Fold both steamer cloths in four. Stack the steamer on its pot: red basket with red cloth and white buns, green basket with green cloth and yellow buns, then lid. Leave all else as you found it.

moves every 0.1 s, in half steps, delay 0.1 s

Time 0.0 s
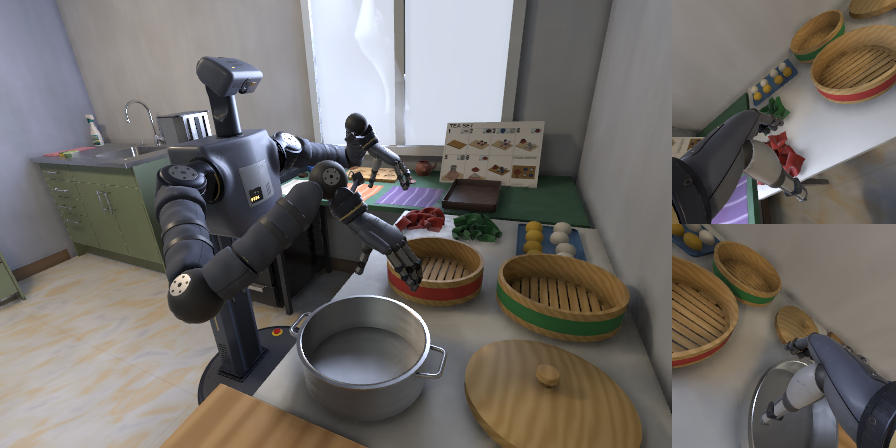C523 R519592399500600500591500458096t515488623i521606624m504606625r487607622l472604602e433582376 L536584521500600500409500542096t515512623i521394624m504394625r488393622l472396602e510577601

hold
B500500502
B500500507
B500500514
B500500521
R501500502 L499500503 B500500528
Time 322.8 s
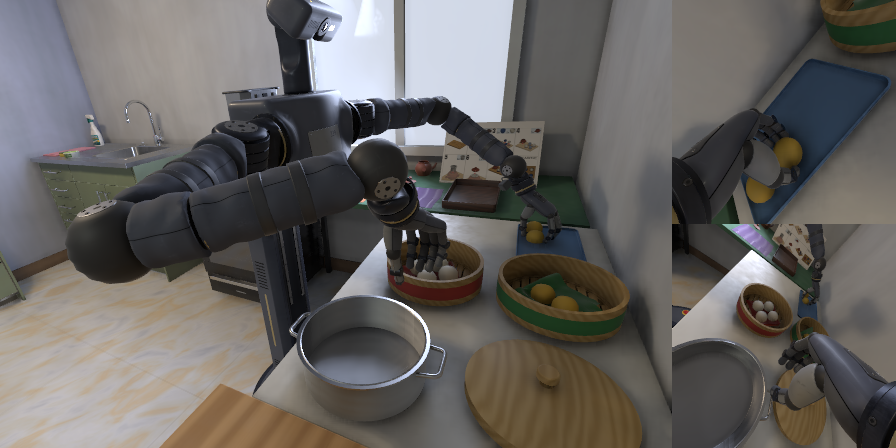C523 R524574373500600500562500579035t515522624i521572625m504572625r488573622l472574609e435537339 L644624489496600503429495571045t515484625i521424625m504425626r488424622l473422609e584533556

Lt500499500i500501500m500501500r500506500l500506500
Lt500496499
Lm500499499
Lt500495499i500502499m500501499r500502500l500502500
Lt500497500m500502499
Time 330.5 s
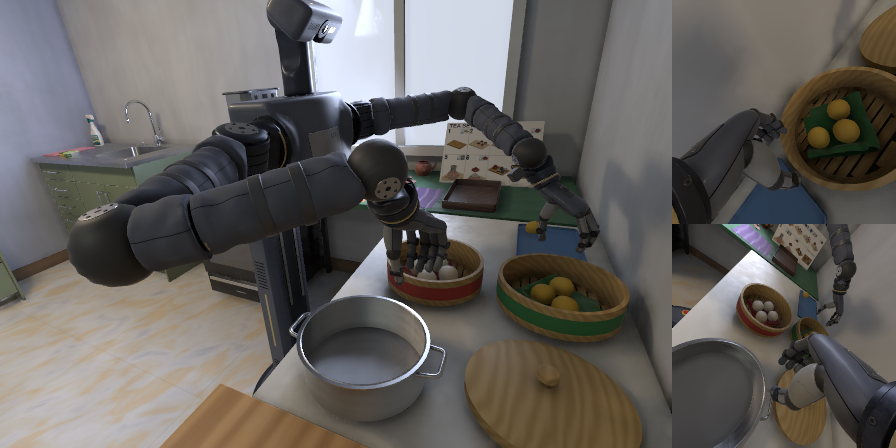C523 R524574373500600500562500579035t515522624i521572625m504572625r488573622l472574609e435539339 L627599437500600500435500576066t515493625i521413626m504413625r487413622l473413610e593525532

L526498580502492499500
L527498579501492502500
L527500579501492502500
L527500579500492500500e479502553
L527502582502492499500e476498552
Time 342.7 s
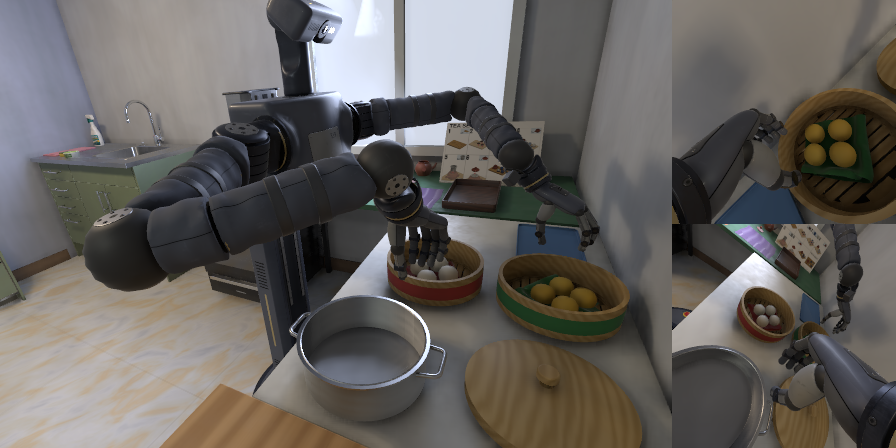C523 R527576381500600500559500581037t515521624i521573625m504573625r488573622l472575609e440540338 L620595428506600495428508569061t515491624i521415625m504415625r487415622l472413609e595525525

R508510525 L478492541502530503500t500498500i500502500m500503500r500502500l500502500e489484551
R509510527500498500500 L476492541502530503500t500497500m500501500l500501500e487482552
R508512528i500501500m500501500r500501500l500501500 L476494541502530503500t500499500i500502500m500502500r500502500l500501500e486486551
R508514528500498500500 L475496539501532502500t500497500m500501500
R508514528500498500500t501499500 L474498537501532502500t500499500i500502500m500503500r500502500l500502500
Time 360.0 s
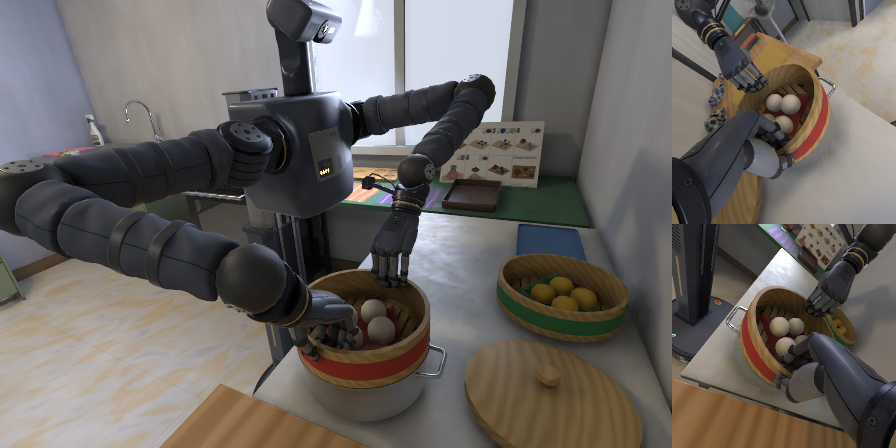C523 R486595353500600500557500582004t516538623i521556624m504557624r488558622l473562610e403526352 L519595399501600500557500582006t515465624i521445624m505444623r488442622l473438610e584516473

R502500503t501498500i501504501m500504501r500504500l500504500 Lt500500499i500497500m500497500r500497500l500497500
Rt501497500i500505501m500505501r500506500l500506500 Lt500509500i500490501m500490501r500491500l500493499
Rt500491501i500508501m500508501r500508499l500507499 L501500502t500512500i500490501r500491500l499493500
Rt499489501i499507501m500507501r500507499 Lt500509501i500492501m499493502l499494500
Rt499492501m500505500 Lt500503501i500496501m499497501r499497500l499497500
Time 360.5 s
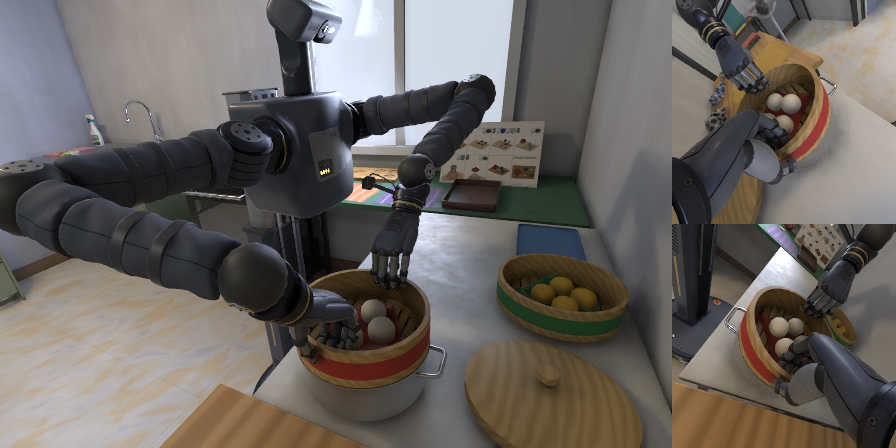C523 R487595353500600500557500582022t516528624i521565625m504565625r488568621l473570609e403526352 L519595399500600500556500583026t515475624i521434625m504434624r488433622l473430610e584516473

Ri500503500m500503500
R499498498t500497500i500504500m500504500r500503500l499503500 L500498500t500502500i500496500m500496500r500496500l500497500
R499490498i500504500 L500490500t500502500r500497500
R500478500t500497500i500504500m500504500r500503500l500503500 L500478500i500497500m500496500r500497500
R499464503l500502500 L501464502t500502500i500497500m500497500r500498500l500498500
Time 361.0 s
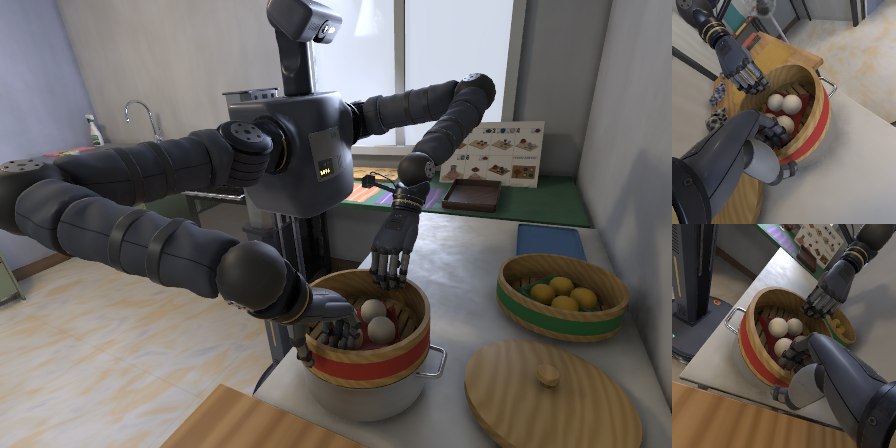C523 R487593353500600500557500582033t515523624i521571625m504571625r488572621l472574609e403526353 L519593399500600500556500583033t515477624i521429625m504429625r488428622l473426610e584515474

R499456503t500498500i500502500m500502500r500502500l500502500 L499456503t500503500r500498500l500498500
R498458501 L498458501
R500468500m500501500 L498468501i500499500r500499500
R500484500 L500482500
R502494499
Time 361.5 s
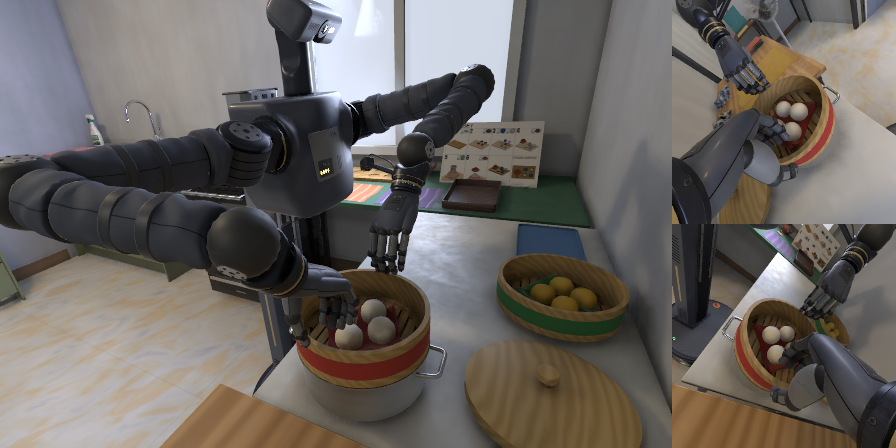C523 R486584353500600500557500582037t515521624i521573625m504573625r487574621l472576609e401525354 L519584400501600500556500583038t515480624i521427625m504427625r487426622l473424610e584511476

hold
R500500500
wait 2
R510496505 L511496503
R524492509 L524492509
R541488513 L539488514e517498536
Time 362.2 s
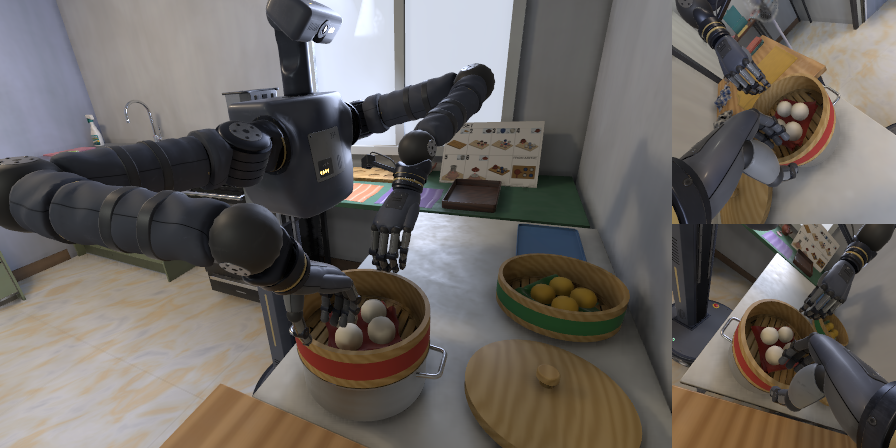C523 R489583354500600500557500582037t515521624i521573625m504573625r487574621l472576609e403526353 L521583400500600500556500583038t515480624i521427625m504427625r487426622l473424610e585511478

R554484516 L552486520e521500546
R564482520 L565484521e524508555
R570482523 L571484524501502502500e523510561
R574488525 L574488525e523514564
R577492526 L576492524
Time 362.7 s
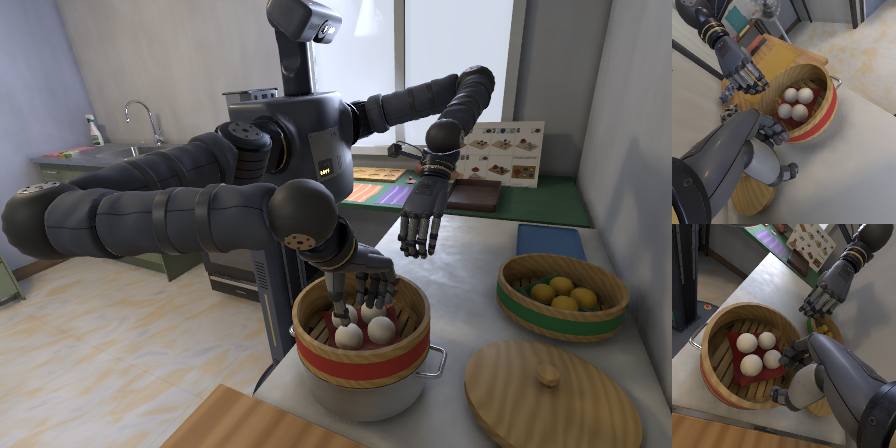C523 R505579359500600500557500582037t515521624i521573625m504573625r487574621l472576609e417535345 L538579406500600500557500582038t515480624i521427625m504427625r487426622l473424610e591513493

R577498526 L577500526
R576500524 L577502526
R576502524 L575504527
R577504526e576520486 L577504526
R577506526 L577506526
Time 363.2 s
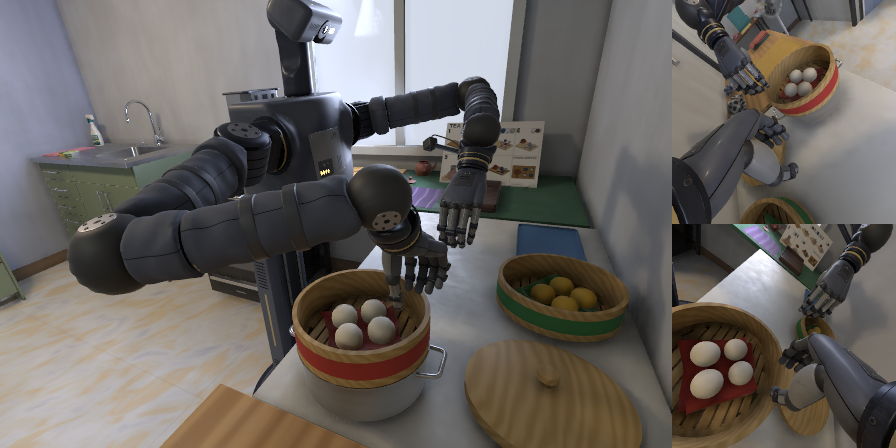C523 R526580366500600500557500582037t515521624i521573625m504573625r487574621l472576609e437543339 L558580413500600500557500582038t515480624i521427625m504427625r487426622l473424610e595520507

R578506525 L577506526e504516542
R577506526 L577506526e502512538
R577506526 L577508526
R574508525 L577510526
R576510524 L576510524
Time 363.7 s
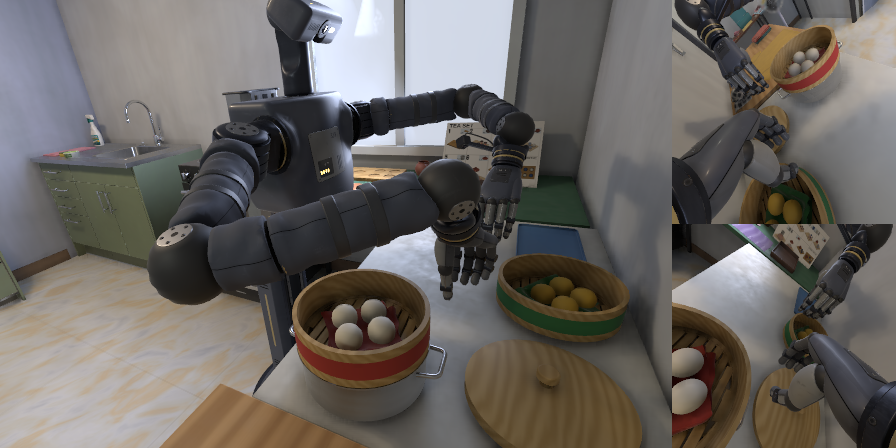C523 R546581372500600500557500582037t515521624i521573625m504573625r487574621l472576609e459547339 L579582419500600500557500582038t515480624i521427625m504427625r487426622l473424610e595525516

R574510525 L574510525
R574510525 L574510525
R571512524 L571512524e499506510
R570514523e567502522 L570514523
R569518521e564498524 L570520523
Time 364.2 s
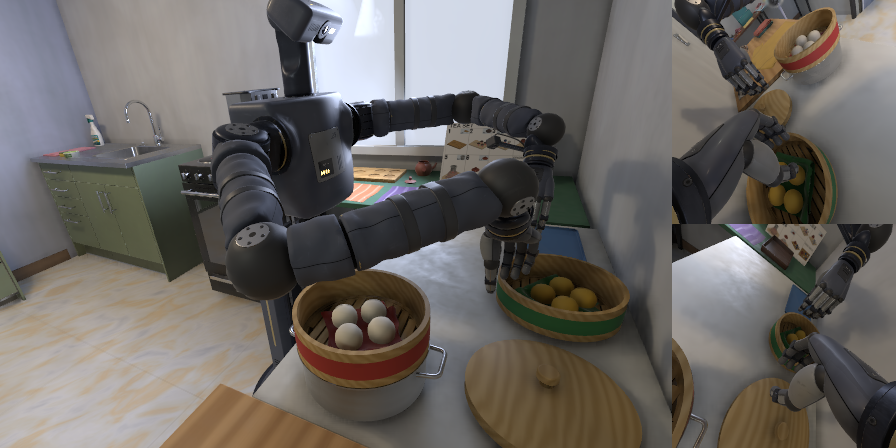C523 R566585378499600501557500582037t515521624i521573625m504573625r487574621l472576609e479549344 L598585426499600500557500582038t515480624i521427625m504427625r487426622l473424610e595528519

R567524522 L567526522
R566534523 L566534523
R567538522 L567536522
R567542522 L566542523
R565544521 L564546520
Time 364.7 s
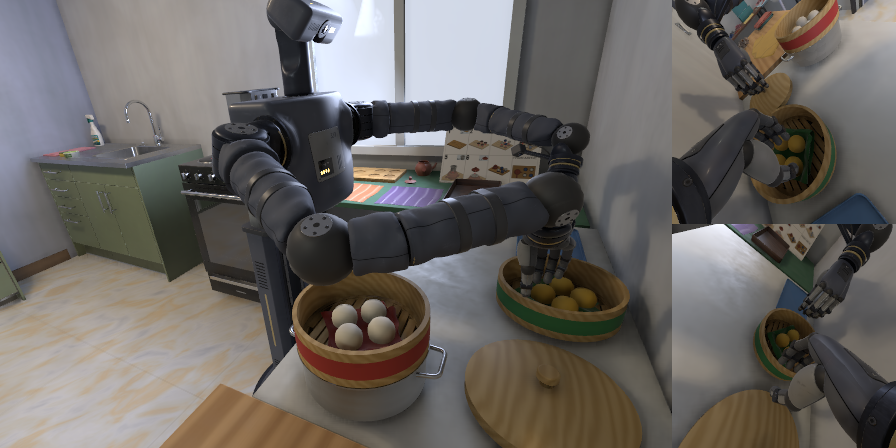C523 R584594384500600501557500582037t515521624i521573625m504573625r487574621l472576609e495552353 L617594432499600500557500582038t515480624i521427625m504427625r487426622l473424610e595534517

R556544519 L558544518
R548538517 L550538516
R536528513 L535528511
R524520509 L524520509
R511510503 L512510504
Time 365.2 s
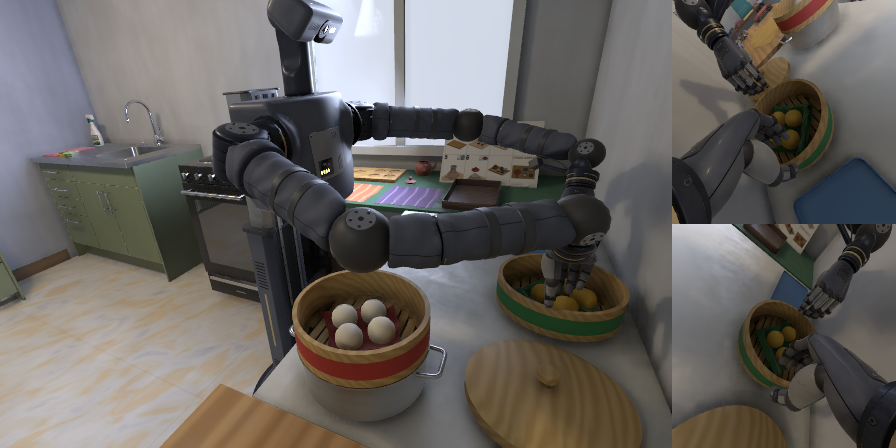C523 R596603388500600500557500582037t515521624i521573625m504573625r487574621l472576609e506554363 L628603436499600500557501582038t515480624i521427625m504427625r487426622l473424610e595540511

R503502501
R500498500
hold
R500500500 L500500500
R502504499 L500504500
R503510501 L502510499
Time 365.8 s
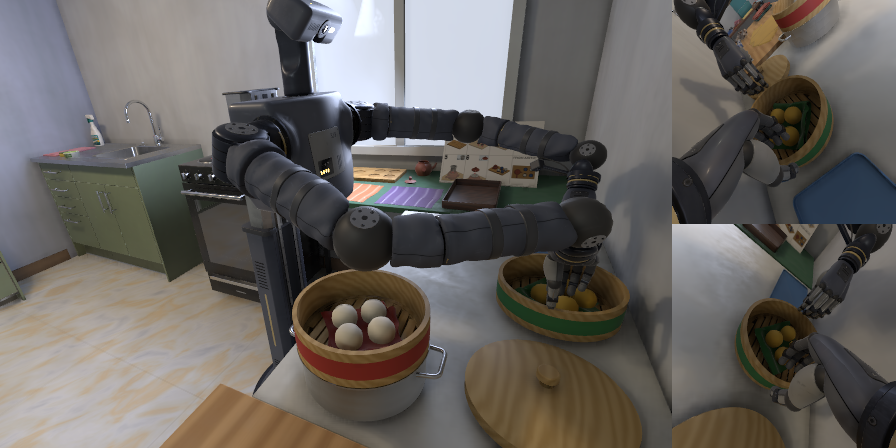C523 R597603388500600500557500582037t515521624i521573625m504573625r487574621l472576609e507555364 L629604436500600500557500582038t515480624i521427625m504427625r487426622l473424610e595541511

R503516501 L503516498
R503522501r500499500l500499500 L503520498t500499500r500501500l500501500
R501528502t500505500i500498500m500499500 L502526499501498497500t501494499i500502500m500501500
R501532502t500502500i500497500m500497500r500497500l500497500 L503528501t500497500i500503500m500503500r500503500
R500530500t501508499i500496500 L501528502500500500500t501493499i500504500m500502500l500502500
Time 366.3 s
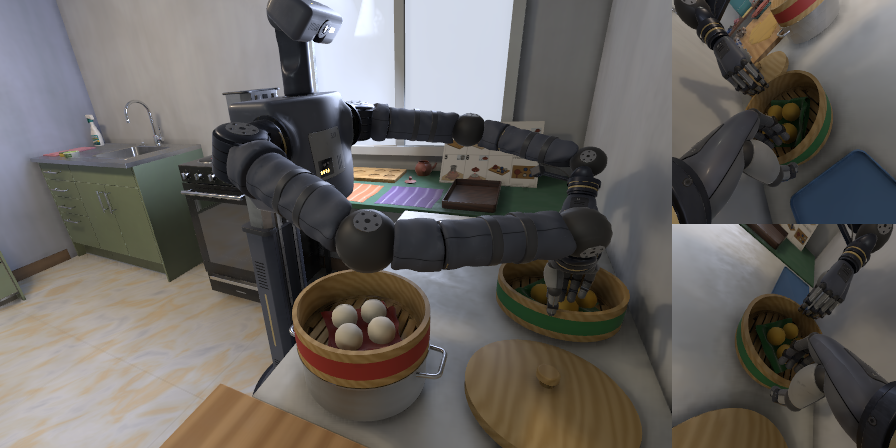C523 R597609389500600500557500582034t515523624i521572625m504573625r488573621l473575609e508557366 L630609435501600500557499582034t515477624i521428625m504428625r488427622l473425610e594544509

R500526500t500501500i500498500m500497500r500497500l500497500 L500526500t500499500m500502500r500503500e498508489
R500520500t500503500i500499500m500499500 L499520498t500495500i500503500l500503500
R500514500t500508498i500495499m500497499l500499500 L499512498t499502500i499500500m500499500
Rt500498500i500501500m500499500 L500506500i500499500m500501500
Rt500496501i500501500 Lt500503500i500499500
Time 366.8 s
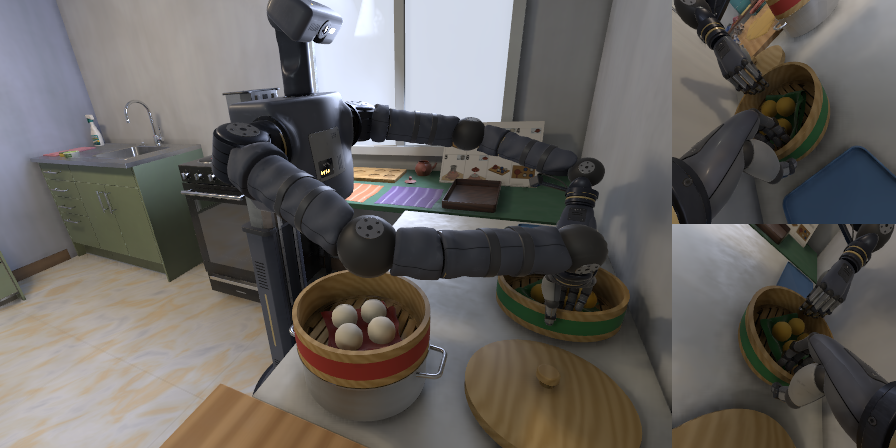C523 R597614388500600500557500582023t515530623i521567625m504569625r488570621l473572609e508560367 L630614435500600500557500582028t515474624i521431625m504429625r488430622l473428610e594546507

hold
hold
Rt500502500i500498500m500497500r500497500l500497500 Lt500497500i500503500m500503500r500503500l500503500
Rt500507499m500499500 Lt500494499i500503499m500501500
Rt500502500m500498500 Lt500498500i500502500m500502500r500502500
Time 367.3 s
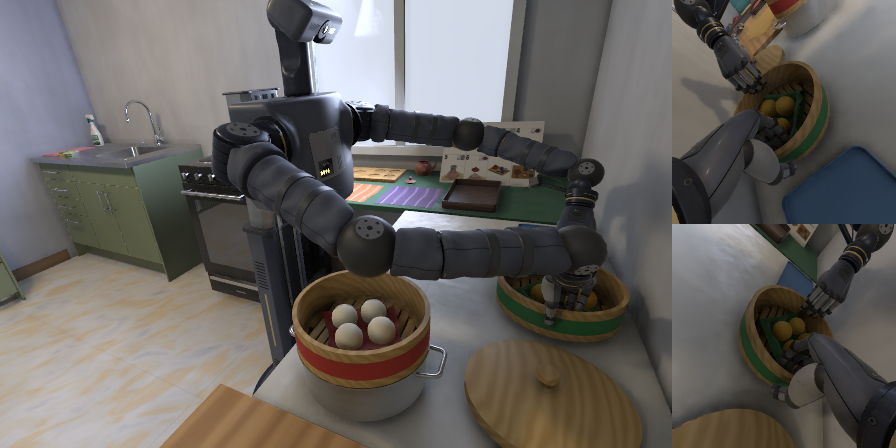C523 R597614388500600500557500582026t515527624i521567625m504567625r488567621l473570609e508560367 L630614435500600500557500582025t515473624i521433625m504432625r488433622l473431610e594546507

Rt500507499i500498500m500498500 Lt500494499i500504500m500502500
Rt501513497i500493499m500496499 Lt501485496i500508498m500505499
Rt500498500i500500501m499500500 Lt500498500i500501500m500501500
Rt500497501i500499500m500498500r500497500l500497500 Lt501494499i500503499m500503499r500503500l499503500
R498500501t500498501m500499500 Lt500506502i500497501m500499500r500506500l499506500
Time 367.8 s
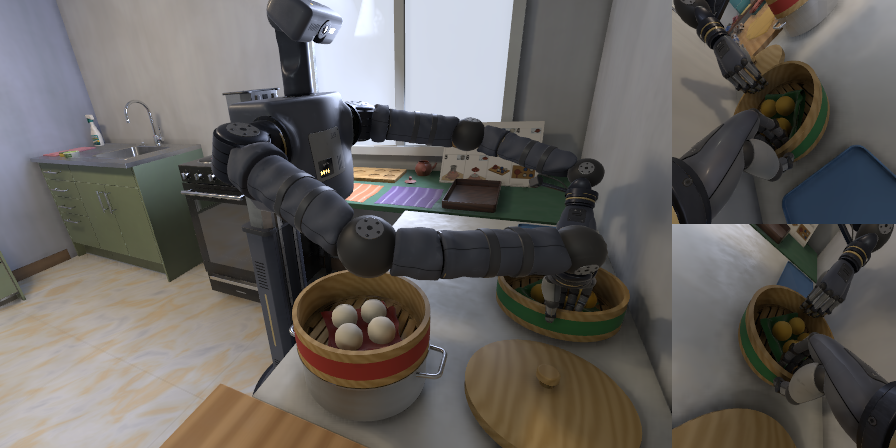C523 R597614388500600500557500582019t515531623i521565625m504565625r488566621l473568609e508559367 L630614435500600500557500582014t516465622i521437624m504436625r488434622l473432610e594546507

Rt501508498i500496498m500497499 Lt500495499i500503500m500502500r500502500l500502500
Rt500499500i500499500m500499500 Lt501487496i500507498m500504499
Rt500502499i500499500 Lt501485495i499508498m500505499
Rt500508498i500496500m500498500r500496500l500495500 Lt501488495i499506498m500504499r500505500l500504500
Rt502520493i499490497m500495498 Lt502484493i499509497m500504499r500505500l500503499
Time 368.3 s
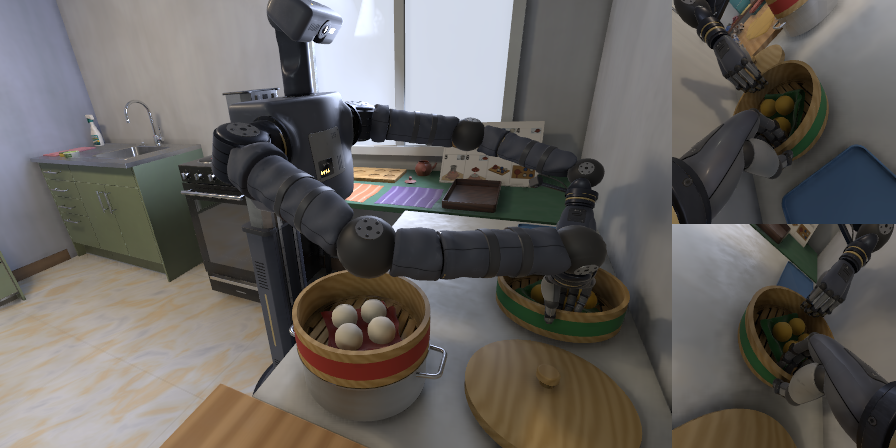C523 R597614388500600500557500582013t516534623i521561624m504563625r488563621l473565609e508560367 L630615435500600500557500582003t516459621i520442624m504440624r488437622l473434610e594546507

Rt503525489i499488495m500494497 Lt502486494i500508497m500503499l500503499
Rt503521491i499492497 Lt502484494i500508498m500503500r500504499l500503499
Rt501514495i500495499m500498500r500497500 Lt502486494i500507498l500501500
Lt501488496i500505499m500501500r500503499
R502498503t502519492i500491497m500497500r500496499l500497499 Lt502481491i500509496m500503498r501503499l500501500
Rt503521490i500491496r500496498 Lt503480491l500502500
Rt503524489i500489496m501495499 Lt503478490i499510496
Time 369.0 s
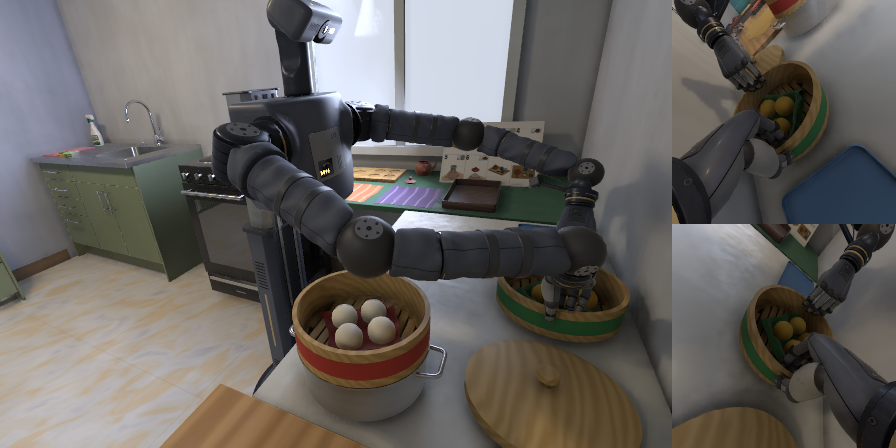C523 R597615388500600500557500582002t516539622i521556624m504556623r487558621l473562609e508560367 L630614436500600500557500582002t516460622i520444624m504442623r488441622l473436609e594546507

Rl500498500 Lt503477490i499511496m501505499
Rr501497499 Lt503477489
Ll500503499
Li500512495
hold
Lr500503499l500502500
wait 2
R501492502 L497494499
R499484503e500488493 L497486499
R500472504 L497472499
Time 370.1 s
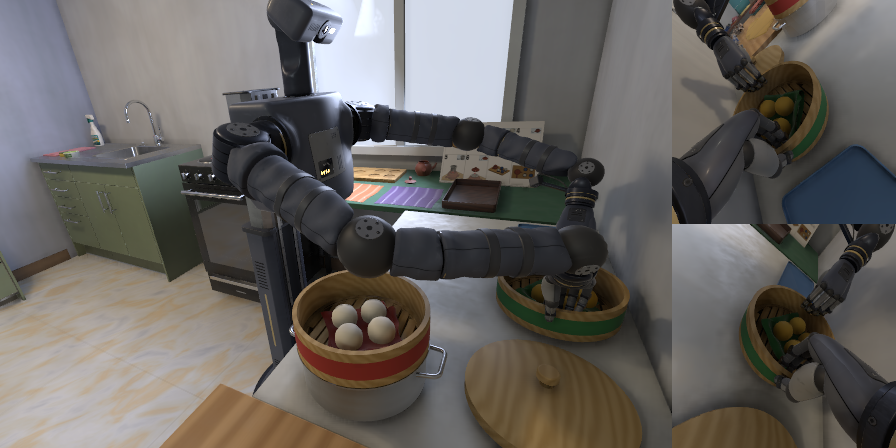C523 R597613388500600500557500582001t516540622i522556624m505556624r488559621l473562609e508559367 L630614436500600500557499582001t516460622i521444624m504443624r488441622l473436609e594545508

R498464504 L495462499
R493456504 L492456498
R489452502 L487454498
R485450502m500495497r500498499 L482452497
R479452501 L477452497
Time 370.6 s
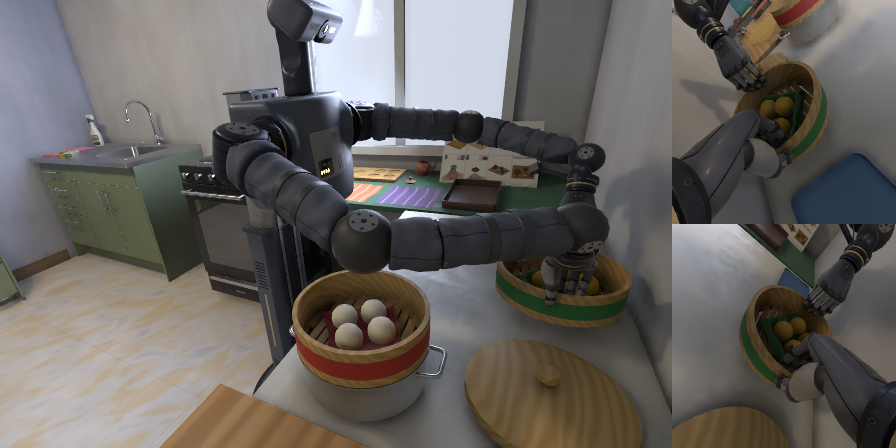C523 R595603388500600500557500582001t516539623i522555624m505556624r488559621l473562609e505555362 L628603436500600500557499582001t516460622i521444624m504443624r488441622l473436609e595540512

R477452500 L474452495
R473452498 L471454494e503470520
R471454499 L468456494
R470458497e474480473 L467458492
R470460497 L468460494
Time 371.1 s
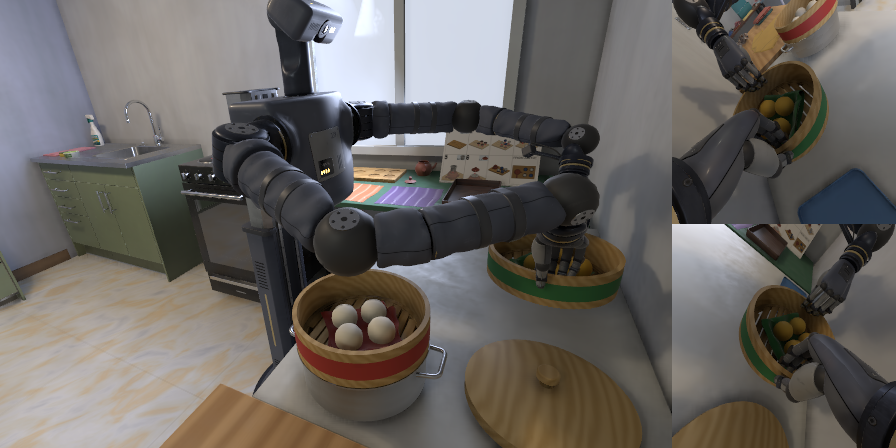C523 R588592387500600500557500582001t516539623i522555624m505556623r488559621l473562609e499551356 L621592435501600500557499582001t516460622i521444624m504443624r488441622l473437609e595533518

R470462497 L468462494t504476488m500505497
R467464497 L467464492
R466464495 L466464490
R465462493 L462464488
R464462491 L459464487
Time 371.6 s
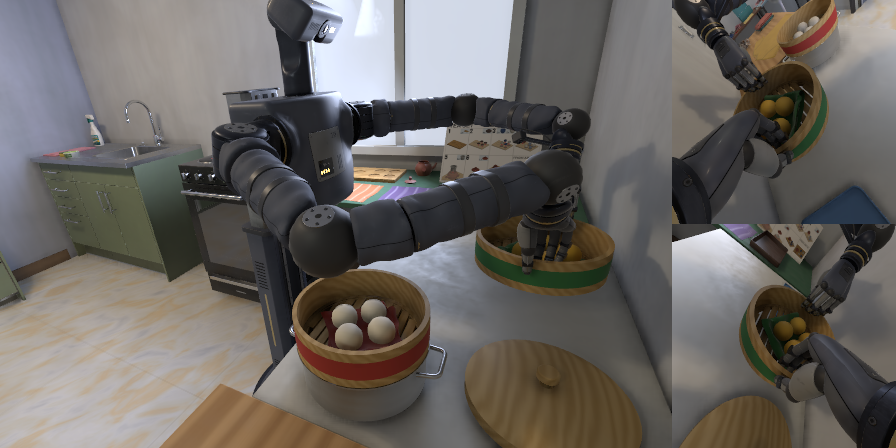C523 R579583385500600500557500582001t516539623i522555624m505556623r488559621l473562609e492547350 L612583433501600501557499582001t516460622i521444624m504443624r488441622l473437609e595529521

R462464491 L458464486
R460466489 L458464486e499478503
R459466490 L457466484e498474501
R458468488 L456468482
R458472488 L455474483
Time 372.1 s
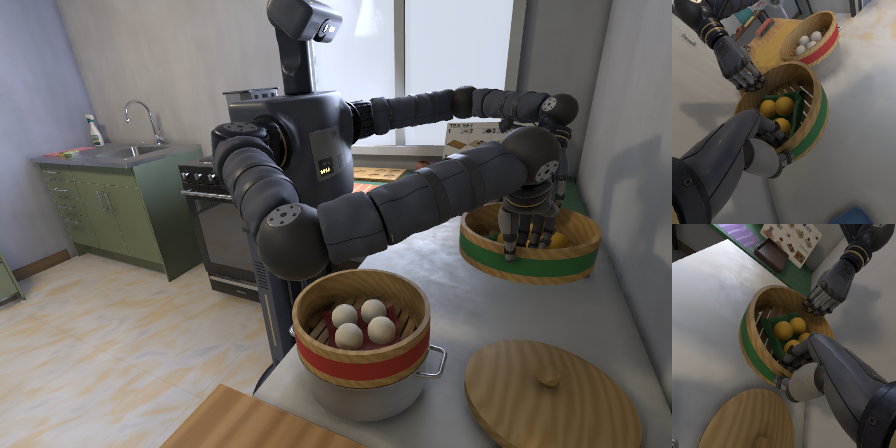C523 R569575382500600500557500582001t516539623i522555624m505556623r488559621l473562609e483545345 L602574429501600501557499582001t516460622i521444624m504443624r488441622l473437609e595524522

R457474487 L455474483
R455478488 L455478483
R455482488 L454482482
R457486487e458488486 L455486483
R458492488 L455490483
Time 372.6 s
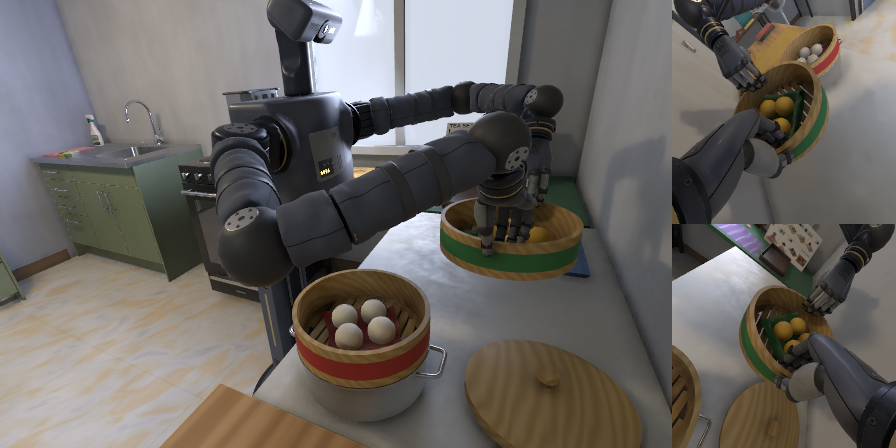C523 R557570378500600500557500582001t516539623i522555624m505556623r488559621l473562609e472543341 L590570425501600501557499582001t516460622i521444624m504443624r488441622l473437609e595521521

R458494488 L455494483
R457496487 L455498483e500488488
R457498487t504525488r500499500l501498500 L454498482e500486484
R455498488 L454498482e500488484
R455498488 L454498482
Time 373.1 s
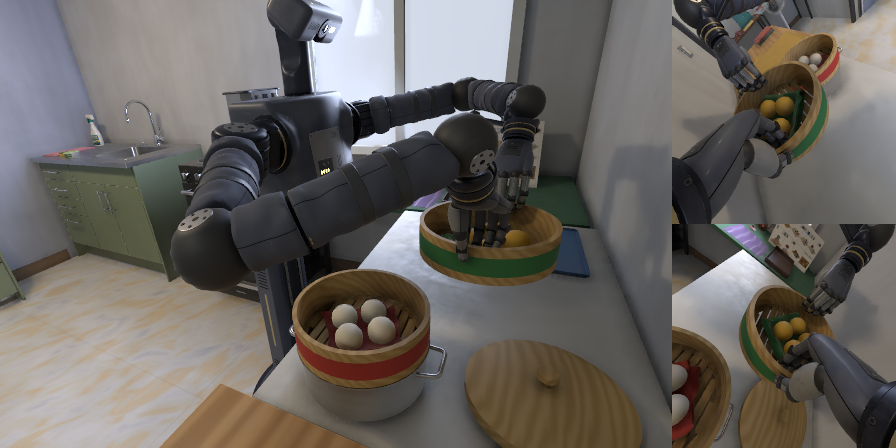C523 R546569374500600500557500582001t516539623i522555624m505556623r488559621l474562610e460542338 L579569421500600501557499582001t516460622i521444624m504443624r488441622l473437609e595518518

R455498488 L452498480
R454500486 L452500480
R454498486r500498499l499498499 L451498481t504475488
R454498486 L451498481r500502499
R454498486 L451498481e496482474
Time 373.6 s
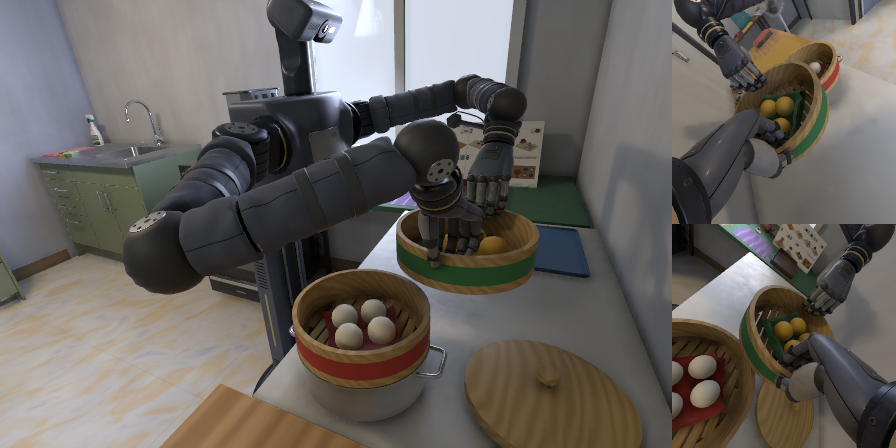C523 R534569370500600500557500582001t516539623i522555624m505556623r488558621l473562609e447541338 L567569417500600501557499582001t516460622i521444624m504443624r488441622l473437609e594517513

R454498486 L450498479
R453498484 L450498479
R453498484r500499500 L450498479
R454498486m500495497 L451498478
R454498486 L452498480
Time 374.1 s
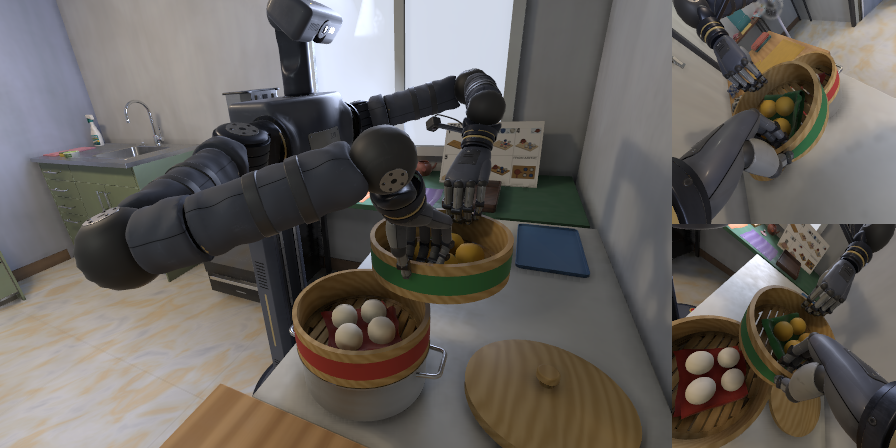C523 R521569365500600500557500582001t516539623i522555624m505556623r488559621l473562609e434539339 L554569412501600501557499582001t516460622i521444624m504443624r488441622l473437609e593513505

R452500487r500498500 L451498481t504475487m500504498
R452500487 L450498479e491480466
R454498486l500499500 L450498479e489480462
R454498486r501497499 L452498480e487480463
R454498486 L452498480
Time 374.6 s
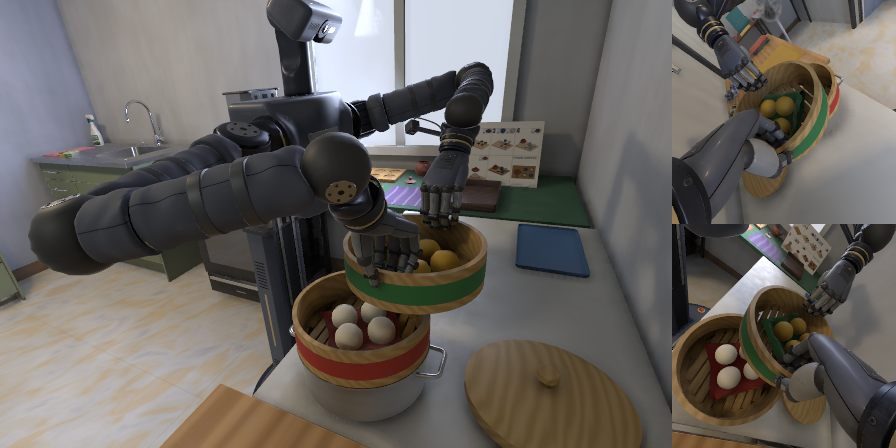C523 R509570360500600500557500582001t516539623i522555624m505555623r488558622l473562609e420535343 L542569408500600501557499582001t516460622i521444624m504443624r488441622l473437609e591509497

R455498488 L452498480
R457498487 L452498480
R457500487 L454498482
R456500489 L454498482r500502500
R456502489 L454502482
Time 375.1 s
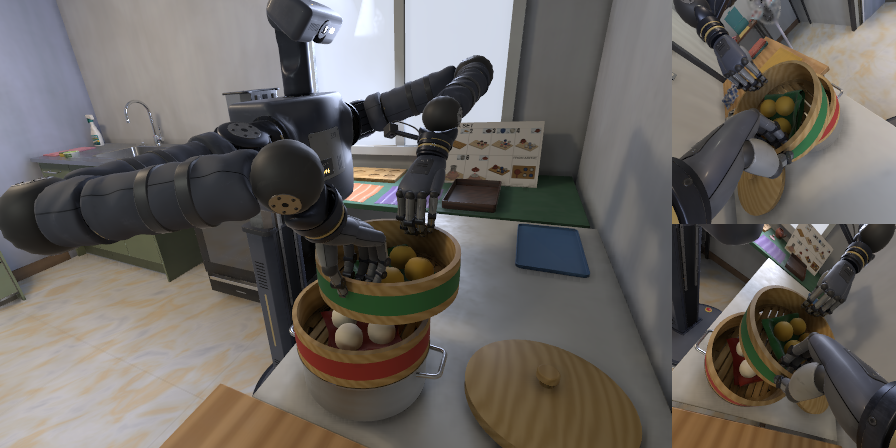C523 R497570356500600500557500582001t516539623i522555624m505555623r488558622l473562609e409530348 L530570403501600501557499582001t516460622i521444624m504443624r488441622l473436609e587505487

R459506490 L456504482
R464512491 L460510485i499511496r500503499e481486465
R470516493 L466514486e483490468
R476514496 L475514490e485492476
R485510498 L483508492t504474487
